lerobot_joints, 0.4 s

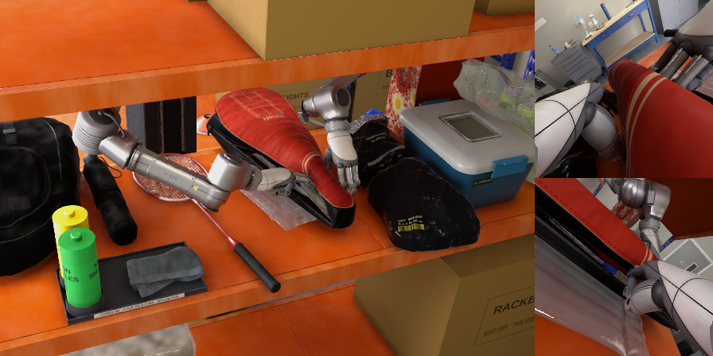R joints 56 64 -76 89 -29 29 87, 656 -164 26, 23 35 -91, 22 89 40, 32, tips 27 83 96, 26 130 126, 7 131 134, -13 128 127. L joints 79 36 -83 99 49 -57 71, 701 -33 46, -2 -6 -100, -93 38 0, 81, tips 11 -1 134, 22 -99 135, 6 -99 135, -11 -93 132. Torso joints 689. Base. Camera 1612 -1269 1064, -57 61 -55, 70 71 5
{"right_j1.pos": 56.0, "right_j2.pos": 63.6, "right_j3.pos": -75.6, "right_j4.pos": 88.5, "right_j5.pos": -28.6, "right_j6.pos": 28.6, "right_j7.pos": 87.1, "right_grip.pos": 31, "right_thumb_x.pos": 27.3, "right_thumb_y.pos": 82.6, "right_thumb_z.pos": 95.6, "right_index_x.pos": 25.8, "right_index_y.pos": 130.4, "right_index_z.pos": 126.3, "right_middle_x.pos": 7.4, "right_middle_y.pos": 130.6, "right_middle_z.pos": 134.0, "right_ring_x.pos": -12.5, "right_ring_y.pos": 127.8, "right_ring_z.pos": 126.7, "left_j1.pos": 79.1, "left_j2.pos": 35.9, "left_j3.pos": -83.3, "left_j4.pos": 98.6, "left_j5.pos": 49.0, "left_j6.pos": -57.4, "left_j7.pos": 71.5, "left_grip.pos": 78, "left_thumb_x.pos": 10.5, "left_thumb_y.pos": -1.4, "left_thumb_z.pos": 134.0, "left_index_x.pos": 21.5, "left_index_y.pos": -99.0, "left_index_z.pos": 135.3, "left_middle_x.pos": 6.3, "left_middle_y.pos": -98.6, "left_middle_z.pos": 135.4, "left_ring_x.pos": -11.2, "left_ring_y.pos": -93.4, "left_ring_z.pos": 131.6, "t1.pos": 689.3, "forward.pos": 0.0, "left.pos": 0.0, "turn_left.pos": 0.0}

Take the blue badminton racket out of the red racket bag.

{"right_j1.pos": 56.9, "right_j2.pos": 63.3, "right_j3.pos": -76.6, "right_j4.pos": 88.5, "right_j5.pos": -29.1, "right_j6.pos": 28.1, "right_j7.pos": 88.0, "right_grip.pos": 27, "right_thumb_x.pos": 27.4, "right_thumb_y.pos": 87.9, "right_thumb_z.pos": 106.4, "right_index_x.pos": 25.6, "right_index_y.pos": 130.4, "right_index_z.pos": 125.7, "right_middle_x.pos": 6.0, "right_middle_y.pos": 138.2, "right_middle_z.pos": 129.8, "right_ring_x.pos": -13.8, "right_ring_y.pos": 131.5, "right_ring_z.pos": 124.7, "left_j1.pos": 79.2, "left_j2.pos": 35.4, "left_j3.pos": -83.4, "left_j4.pos": 98.5, "left_j5.pos": 49.2, "left_j6.pos": -57.5, "left_j7.pos": 71.4, "left_grip.pos": 77, "left_thumb_x.pos": 10.3, "left_thumb_y.pos": -1.7, "left_thumb_z.pos": 133.9, "left_index_x.pos": 25.0, "left_index_y.pos": -98.5, "left_index_z.pos": 136.0, "left_middle_x.pos": 6.4, "left_middle_y.pos": -99.3, "left_middle_z.pos": 135.4, "left_ring_x.pos": -11.2, "left_ring_y.pos": -93.1, "left_ring_z.pos": 131.5, "t1.pos": 689.1, "forward.pos": 0.1, "left.pos": 0.0, "turn_left.pos": 0.0}
